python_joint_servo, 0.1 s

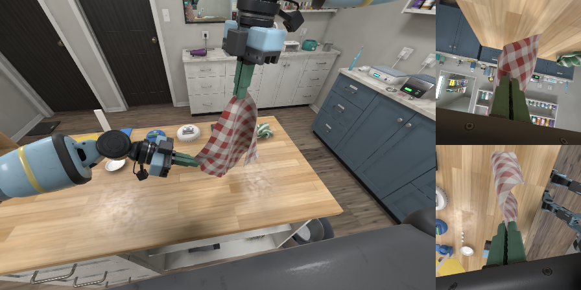R joints 148 28 -108 89 -51 89 122, 465 -121 1235, -2 11 -99, -91 -40 -3, 2. L joints 95 42 -89 105 127 -35 -57, 452 5 1027, -4 -89 -45, 100 -5 1, 2. Torso joints 473. Base. Head -10 45. Camera 149 -14 1395, 70 -12 -71, -17 -98 0
right.servo_j([2.575, 0.492, -1.876, 1.548, -0.889, 1.560, 2.137])
right.gripper.move(0.002)
left.servo_j([1.653, 0.731, -1.558, 1.840, 2.212, -0.608, -0.989])
left.gripper.move(0.002)
torso.move(0.473)
base.move(0.000, 0.000, 0.000)
head.move(-0.175, 0.785)

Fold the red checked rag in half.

right.servo_j([2.568, 0.534, -1.869, 1.582, -0.867, 1.524, 2.179])
right.gripper.move(0.001)
left.servo_j([1.780, 0.776, -1.617, 1.901, 2.144, -0.660, -0.842])
left.gripper.move(0.000)
